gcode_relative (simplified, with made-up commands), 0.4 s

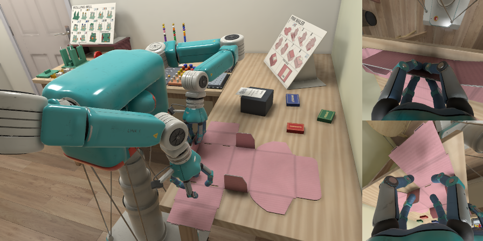R 407 -199 85, 12 24 -96, -33 92 19, 50, tips 0 -32 123, 32 0 123, 0 32 123, -31 0 123. L 312 18 56, 3 -28 -96, -79 58 -19, 0, tips 0 8 120, 10 0 121, 0 -6 122, -6 0 122. Base. Camera 647 -653 609, -42 74 -52, 90 43 -11

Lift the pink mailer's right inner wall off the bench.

T1 G91 G1 X1.6 Y-37.2 Z-14.2 A9.7 B17.8 C-25.1 S50.4
T2 G91 G1 X0.0 Y0.0 Z0.0 A0.0 B0.0 C0.0 S0.3
